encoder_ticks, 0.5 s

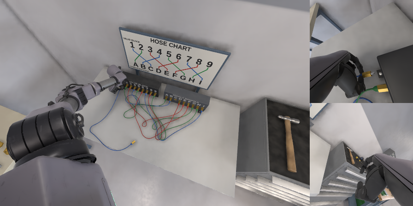R joints -25 15 140 0 -50 0, 406 -311 296, 48 -15 -87, 87 20 45, 12, tips 16 27 109, 23 66 110, 5 44 74, -11 40 66, -27 37 59. L joints -10 50 65 47 -74 130, 250 682 41, 33 -24 -91, 78 -47 41, 0, tips 14 -36 108, 21 -54 110, 5 -45 63, -12 -43 56, -28 -40 51. Torso joints 601. Base. Head 59 62. Camera 193 55 896, 24 40 -88, 86 -51 0
1764,2221,3641,2048,1478,2053,12,16,27,109,23,66,110,5,44,74,-11,40,66,-27,37,59,1936,2614,2784,2579,1206,3526,0,14,-36,108,21,-54,110,5,-45,63,-12,-43,56,-28,-40,51,601,0,0,2048,2721,2754

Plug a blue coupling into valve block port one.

1764,2221,3641,2048,1478,2053,12,16,27,109,23,66,110,5,44,74,-11,40,66,-27,38,59,2045,2596,2666,2565,1177,3435,0,19,-50,101,21,-40,101,5,-45,63,-12,-43,56,-28,-41,51,601,0,0,2048,2720,2754
